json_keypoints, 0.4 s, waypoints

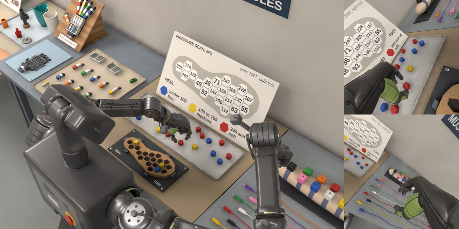R 423 -332 359, -18 3 -98, 98 -2 -18, 38, tips 15 21 124, 24 73 125, 6 73 125, -10 40 66, -21 39 59. L 534 124 39, -1 0 -100, -86 50 1, 18, tips 15 -24 124, 15 -70 125, 7 -43 74, -10 -41 66, -21 -39 60. Base. Camera -285 -708 1373, 48 51 -71, 70 -71 -4
{"right": {"points": [445.0, -336.0, 477.3, 394.7, -331.8, 364.7, 451.4, -333.0, 354.1], "thumb": [15.0, 20.7, 124.1], "index": [23.7, 73.3, 125.2], "middle": [6.3, 73.4, 125.4], "ring": [-9.6, 40.0, 65.6], "little": [-21.2, 38.8, 59.3]}, "left": {"points": [535.3, 124.2, 159.4, 517.8, 133.4, 39.5, 550.7, 114.3, 39.3], "thumb": [15.2, -23.5, 124.0], "index": [15.1, -70.1, 125.0], "middle": [6.5, -43.1, 74.4], "ring": [-9.9, -40.7, 65.6], "little": [-21.0, -38.7, 59.8]}, "base": [0.0, 0.0, 0.000]}

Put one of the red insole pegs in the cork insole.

{"right": {"points": [445.9, -335.6, 477.1, 395.5, -331.7, 364.6, 452.1, -332.9, 353.9], "thumb": [15.0, 20.8, 124.1], "index": [23.5, 73.9, 125.0], "middle": [6.2, 73.5, 125.1], "ring": [-9.6, 40.3, 65.3], "little": [-21.0, 38.9, 59.0]}, "left": {"points": [534.5, 123.7, 147.4, 521.3, 131.4, 27.4, 547.2, 116.2, 27.4], "thumb": [15.3, -28.0, 124.0], "index": [15.2, -64.1, 125.1], "middle": [6.5, -43.1, 74.5], "ring": [-9.9, -40.8, 64.7], "little": [-20.6, -38.8, 59.9]}, "base": [-0.3, -0.2, 0.000]}
